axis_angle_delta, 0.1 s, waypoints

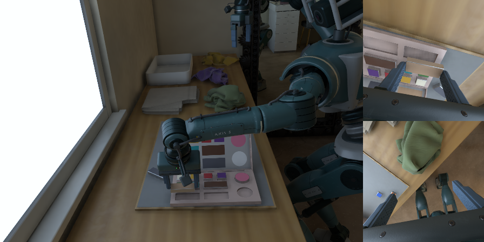R 416 16 312, 0 0 -100, 0 -100 0, 110. L 219 699 65, 19 -23 -95, 78 62 0, 69. Base. Camera -246 1193 605, 60 -66 -45, -77 -64 -8

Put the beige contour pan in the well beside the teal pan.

left position: -1.1 -0.1 -0.6; rotation: -0.31 0.21 -0.93 1.1; gripper: 6.5
base: 0.0 0.0 0.0
